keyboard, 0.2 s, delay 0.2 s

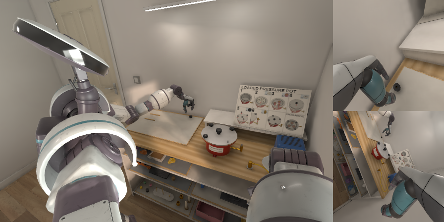R 338 502 356, 46 89 -6, 11 1 99, 34, tips 21 20 153, 21 96 155, 9 54 93. L 139 718 1356, 0 100 -1, -85 -1 -52, 30, tips 22 -23 153, 22 -93 155, 9 -55 93. Base. Camera 1640, -5 46 88, 100 10 0

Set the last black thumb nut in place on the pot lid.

L> d6 f22
